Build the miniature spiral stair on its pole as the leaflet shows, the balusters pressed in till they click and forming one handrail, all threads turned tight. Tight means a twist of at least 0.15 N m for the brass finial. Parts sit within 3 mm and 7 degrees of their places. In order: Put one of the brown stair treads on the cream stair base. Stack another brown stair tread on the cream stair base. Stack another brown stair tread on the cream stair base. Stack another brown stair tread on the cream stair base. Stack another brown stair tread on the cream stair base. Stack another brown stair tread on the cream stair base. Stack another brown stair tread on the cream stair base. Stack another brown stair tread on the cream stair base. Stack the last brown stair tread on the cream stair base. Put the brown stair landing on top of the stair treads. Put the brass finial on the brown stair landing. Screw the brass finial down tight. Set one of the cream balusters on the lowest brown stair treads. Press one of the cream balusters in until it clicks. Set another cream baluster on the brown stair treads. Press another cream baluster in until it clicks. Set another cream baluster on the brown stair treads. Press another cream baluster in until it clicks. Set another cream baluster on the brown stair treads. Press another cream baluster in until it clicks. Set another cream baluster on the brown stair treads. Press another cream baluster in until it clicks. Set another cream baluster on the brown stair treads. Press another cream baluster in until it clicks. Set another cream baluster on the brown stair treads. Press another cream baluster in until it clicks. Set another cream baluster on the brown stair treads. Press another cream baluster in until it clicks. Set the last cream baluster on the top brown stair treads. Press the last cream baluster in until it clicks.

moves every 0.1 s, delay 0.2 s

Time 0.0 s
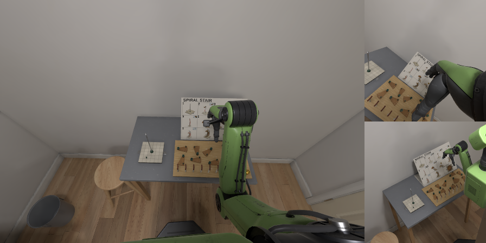C551 R533618341500600500492500600096t515488623i521606624m504606625r487607622e542629276 E496551

hold
E490498
E465493
E435487
E415482
E415482
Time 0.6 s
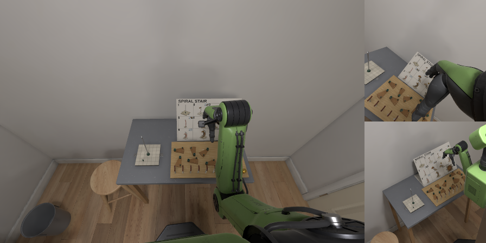C549 R515619344500600500477500597096t515488623i521606624m504606625r487607622e534629281 E487549

E437487
hold
hold
hold
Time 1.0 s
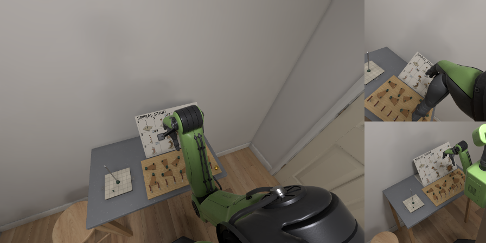C546 R487620343500600500453500588096t515488623i521606624m504606625r487607622e521630287 E472546

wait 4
Rm500497500
Ri498500500m500480498r500487501
Ri496500500m501453483r500460494
Ri495500500m502444459r502439468
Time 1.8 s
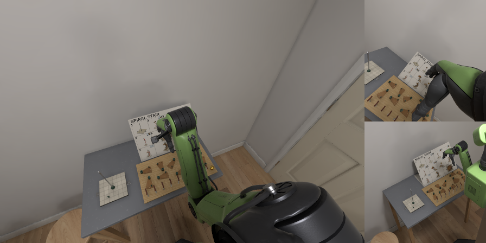C546 R485620343500600500452500587096t515488623i521606624m504604625r487606622e520630287 E471546

Rm502459454r503448451
Ri498500500m502483466r503474452
hold
Rr500501490
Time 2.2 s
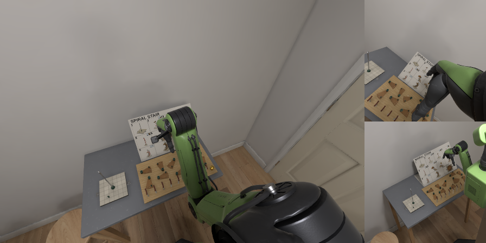C546 R485620343500600500452500587072t515488623i516604624m506545583r490541584e520630287 E471546

Rm500500499r500500497
R500503500r500500499
R500509500e500509500
R500517500e499518501
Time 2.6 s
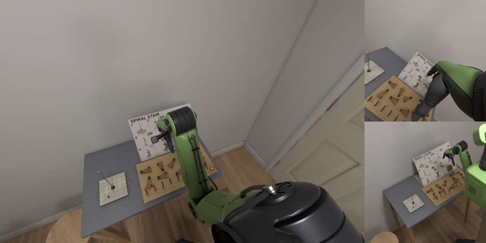C546 R485620343500600500452500587072t515488623i516605624m507543575r490540566e520630287 E471546

R500523500e500523500
R500527500e502524496
R500525500e502523497
R500522500e500521499
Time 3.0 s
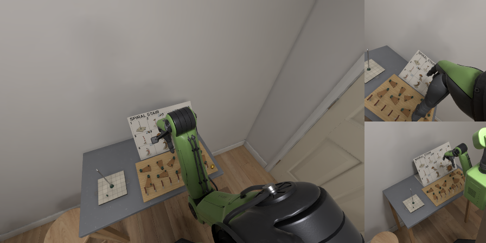C546 R485620343500600500452500587072t515488623i516605624m507543575r490540566e521632286 E471546

R500520500e500521500
R500521500e500521500
R500520500e500521500
R500518500e499519502
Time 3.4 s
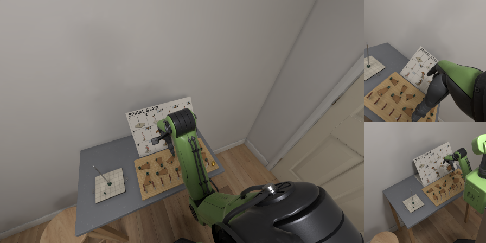C546 R485621343500600500452500588072t515488623i516605624m507543575r490540566e521632286 E471546

R500512500e497516505
hold
hold
hold
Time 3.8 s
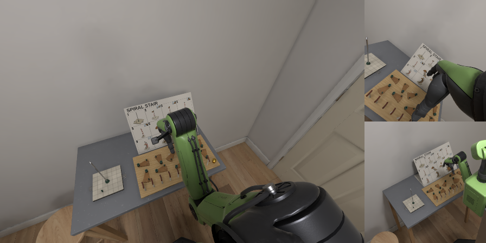C546 R485620343500600500452500588072t515488623i516605624m507543575r490540566e520630287 E471546

hold
hold
B500500498
B500500489
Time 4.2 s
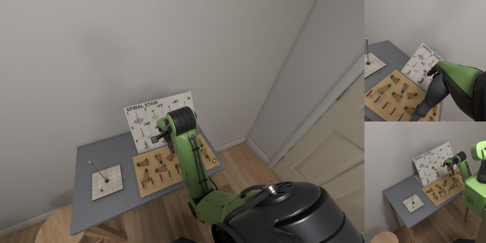C546 R485620343500600500452500588072t515488623i516605624m507543575r490540566e520630287 E471546

B500500480
B500500479
B502500489
B512500497
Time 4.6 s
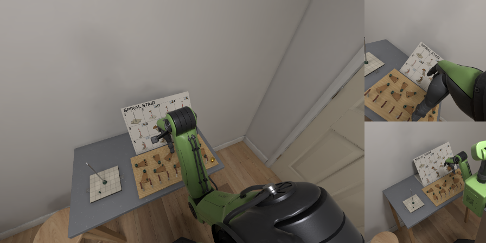C546 R485620343500600500452500588072t515488623i516605624m507543575r490540566e521630287 E471546

R498500500 B527500501
B538500501
B538500501
B527500500
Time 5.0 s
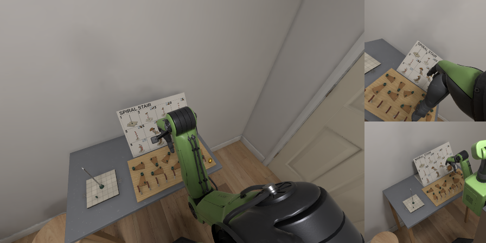C546 R485619343500600501452499587072t515488623i516605624m507543575r490540566e518630291 E471546

B511500502
B500500511
B498500525
B499500540
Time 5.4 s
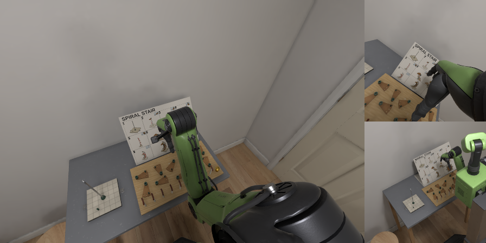C546 R485620343500600500452500587072t515488623i516605624m507543575r490540566e520630287 E471546

B500500553
R497502504 B500500563
B500500570
B500500574
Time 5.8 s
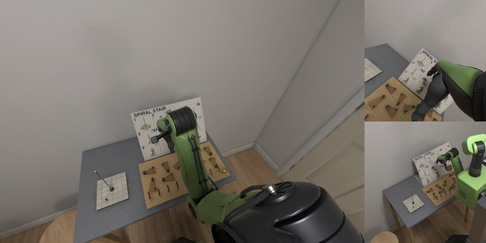C546 R485620343500600500452500587072t515488623i516605624m507543575r490540566e519630287 E471546

R499499498 B500500575
B500500572
B500500567
B500500558
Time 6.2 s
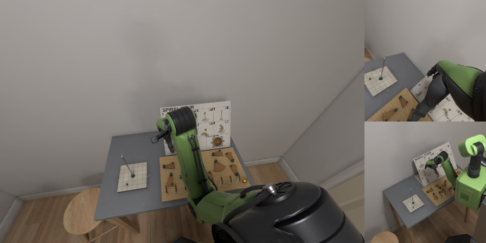C546 R485620343500600500451500587072t515488623i516605624m507543575r490540566e518630288 E471546

B500500547
R501500499 B500500534
B500500520
hold
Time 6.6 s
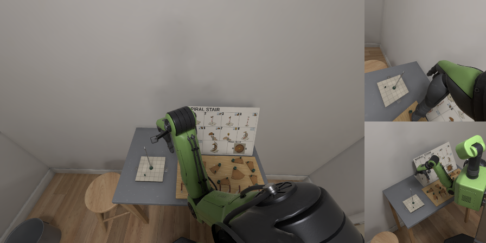C546 R485620343500600500451500587072t515488623i516605624m507543575r490540566e520630287 E471546

R501500500
hold
hold
hold
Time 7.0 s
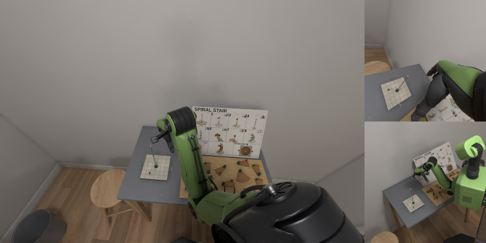C546 R485620343500600500452500587072t515488623i516605624m507543575r490540566e520630287 E471546

R503507502497505501500t500503501i500497501
R508516503494511501500t500511501i499489501
R514526505492517502500t500511501
R519532506491522503500t500512500i500487500
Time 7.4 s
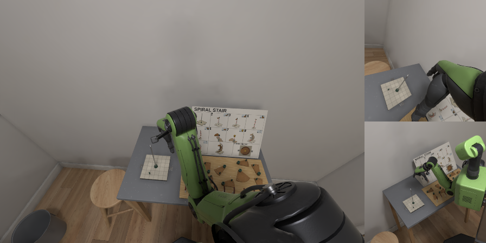C546 R486622343499600497456502590069t515489623i516604624m507543575r490540566e523631287 E471546

R522535506490525503500t500511500i500487500
R523536505490526502500t500513500i500487500
R525536505492526501500t500514500i500487500
R528535505493526501500t500512500i500488500
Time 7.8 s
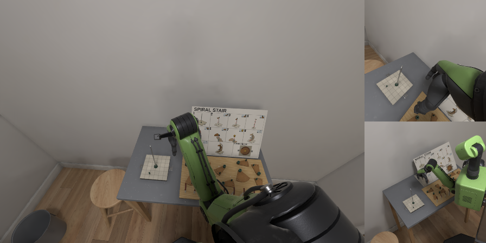C546 R493635345493599485487514598045t515505624i515586625m507543575r490540566e534633284 E471546

R531535504495527500500t500510500i500489500
R533534503495527500500t500509500i500495500
R535534503496527499500t500503500
R536533502498527499500t500508498i501489498m500500499r500500499
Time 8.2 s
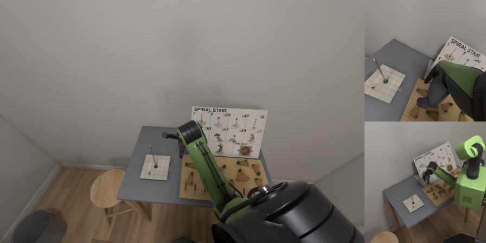C546 R505650347484597479524524594024t515519624i515572625m507543575r490540566e546634281 E471546

R539532501499528498500t500501500i500498500m499500500r499500500
R542530501500528498500t500510498i501490498m500500499r500500499
R544528500501527497500t502522494i503482494m500500497r500500497
R546527499502527496500t500502500i500498500m500501500r501500500
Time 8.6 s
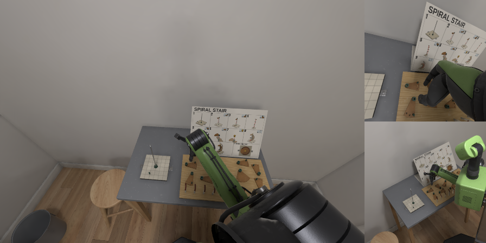C546 R520664348478596483560527576015t515525624i516566625m506543574r490540566e558633278 E471546

R549525498504527496500t499492502i498510502m500500501r500500501
R551524497505527495500m500500502
R553521496506527495500
R554518495507526494500
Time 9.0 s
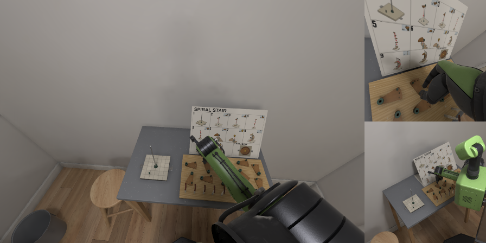C546 R542677348480598498588519543013t515527624i515567625m506543574r490540566e570629275 E471546

R555515494508525494500
R556513494509525493500
R557509494510524493500
R558506493511523492500
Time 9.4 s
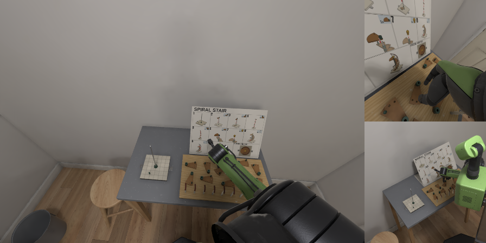C546 R562684346488599513599510514017t514524624i515569625m506543574r490540566e581624272 E471546

R558503492512522492500
R557501492513521492500
R554498492513519492500
R548495493512517493500
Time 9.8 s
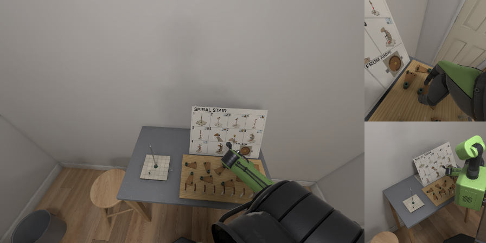C546 R590687344508594532597499478017t514524624i515569625m506543574r490540566e590618271 E471546

R536495495510512494500
R524496496507508496500
R513497498
hold
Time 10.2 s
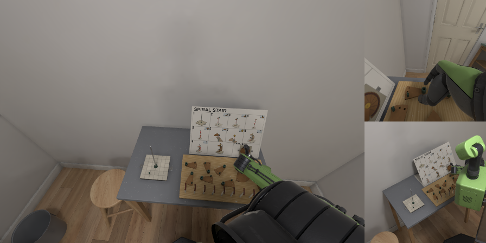C546 R606685342522588542592496461017t514524624i515569625m506543574r490540566e596613271 E471546

R500499500
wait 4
R499499500
hold
hold
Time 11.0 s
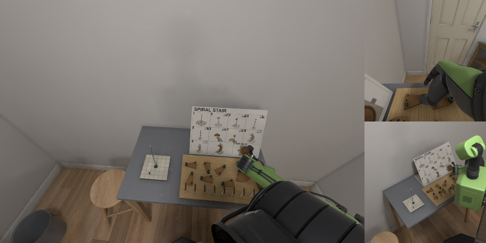C546 R608684342524587543591495459017t514524624i515569625m506543574r490540566e596612271 E471546

R500500500
hold
R499502500500501500500
R499505499500501501500
R499509498500501502500
R500513498499501502500
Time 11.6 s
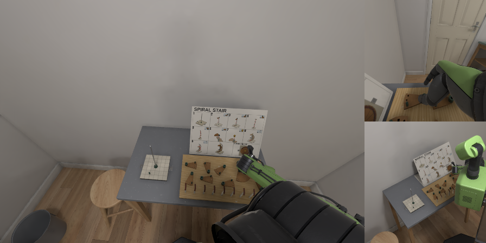C546 R608685342524587543591496458017t514524624i515569625m506543574r490540566e596613271 E471546

R500514499499500502500
R500514500499500503500
R499512500
R499509500
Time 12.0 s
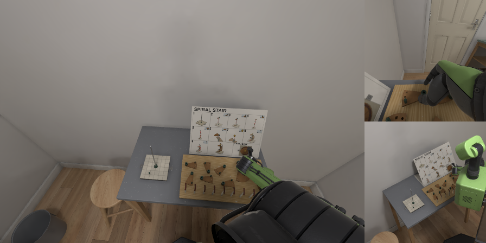C546 R608691342521589541590499457017t514524624i515569625m506543574r490540566e593615271 E471546

R500504500500500501500
R500502500
hold
hold
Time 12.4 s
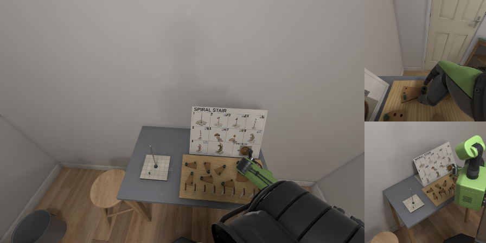C546 R607693342519589541590500457017t514524624i515569625m506543574r490540566e592616271 E471546

hold
R500499500
R499498499
hold
R500499500
hold
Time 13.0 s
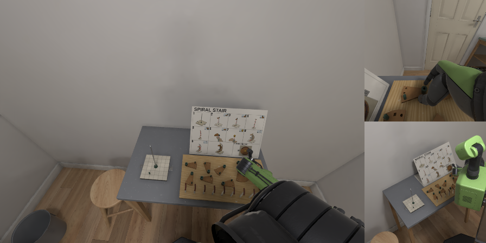C546 R607693341519589541590500457017t514524624i515569625m506543574r490540566e592616271 E471546

hold
Rt500505500i500497500
Rt500506500
Ri500496500
Rt500505500i500496500
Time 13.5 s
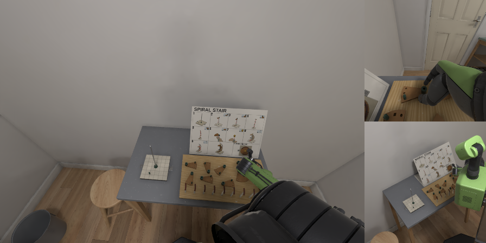C546 R607693342520589541590500457012t515529624i515567625m506543574r490540566e592616271 E471546

Rt500504500
Rt500504500i500496500
Rt500504500i500496500
Rt500504500i500496500
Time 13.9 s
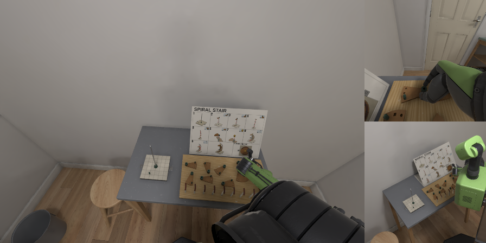C546 R607693342520589541590500457006t515533624i515564625m506543574r490540566e592616271 E471546

Rt500504500i500496500
Rt500503499i500498499
Rt501507498i501494498m500500498r500500498
Rt501510497i501491497m500500497r500500497
Rt501509497
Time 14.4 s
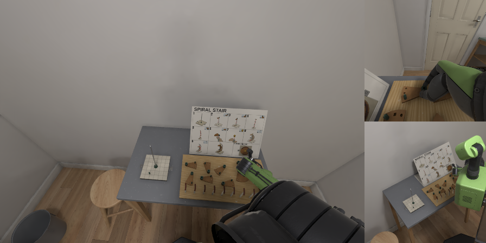C546 R607693342520589541590500457002t515535625i515562625m506543574r490540565e592616271 E471546

Rt501510497i501490497m500500497r500500497
Rm500500497r500500497
Rm500500497
Rm500500497r500501497
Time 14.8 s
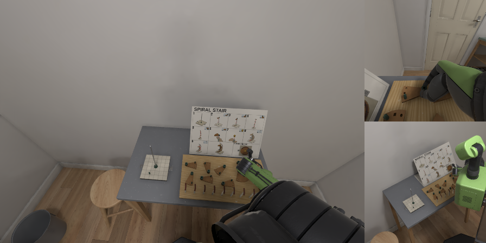C546 R607693342520589541590500457001t515536624i515561625m507544570r490540561e592616271 E471546

hold
R500495500m500500497r500501497e500495500
R500487500e500488500
R500479500m500500497r500501498e500480500
R500474499e502476500
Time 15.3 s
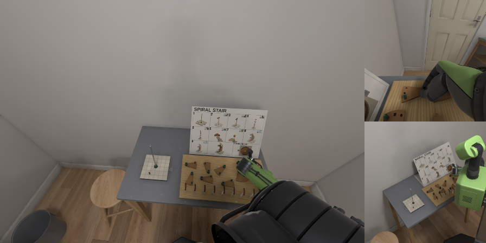C546 R607693341519589541590500457002t515536624i515561625m507544566r490541558e592615271 E471546

R500470499e503474499
R500472500m500501498r500501499e502475500
R501475500e501476500
R501477500499500501500e500477500
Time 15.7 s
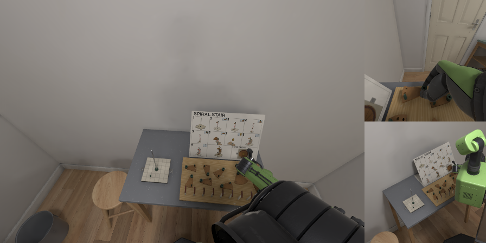C546 R607692342520589542591499458002t515536624i515561625m507544564r490542556e593614271 E471546

R500481499e499479500
R500488499e498485500
Re499494500
hold
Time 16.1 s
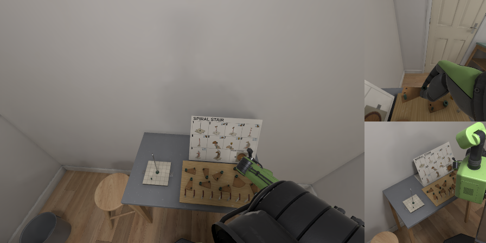C546 R607693341520589541591500458002t515536624i515561625m507545562r490543556e592616271 E471546

hold
hold
hold
R501495509501494500500
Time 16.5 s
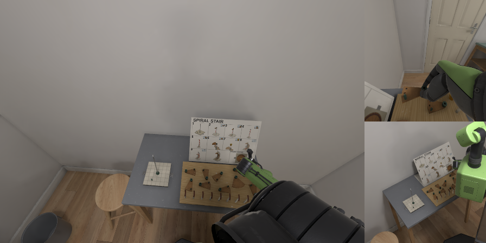C546 R607694341519589541591500458002t515536624i515561625m507545562r490543556e592616271 E471546

R503489518502488500500
R503483527503481500500
R501480533504475500500
R496477535504472500500
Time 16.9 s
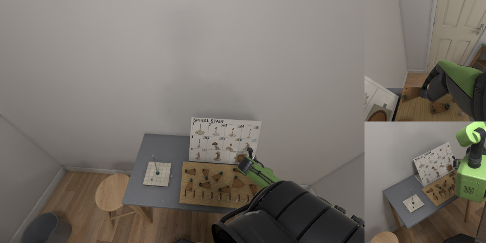C546 R608691347514588544595501468002t515536624i515561625m507545562r490543556e596613272 E471546

R492477532504472500500
R487477529503472499500
R483477526502472499500
R478478523502472499500
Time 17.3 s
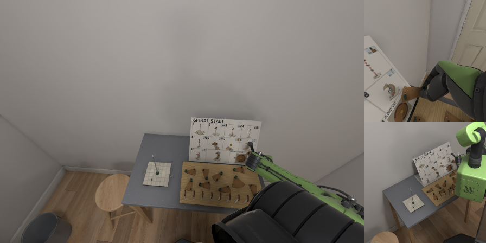C546 R605681361495586551600501508002t515536624i515561625m507545562r490543556e604603274 E471546

R475479519501473498500
R473480515501473498500
R470481512501472499500
R468483508500472499500
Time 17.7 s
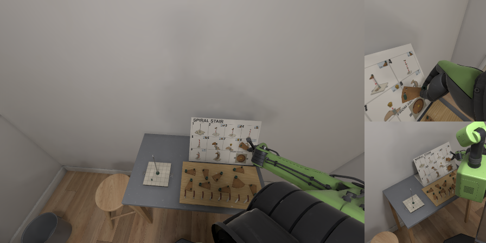C546 R595672370477586547588498547002t515536624i515561625m507545562r490543556e609593278 E471546

R466484504500472498500
R465486500499472498500
R464486497499472499500
R463488493499472500500
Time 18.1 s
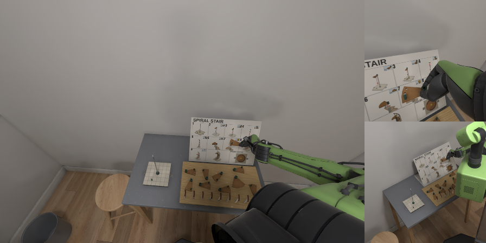C546 R580665372463586534562496578002t515536624i515561625m507545562r490543556e612583283 E471546

R463489489499472500500
R463489485498473500500
R464490481498473500500
R466491479498474500500
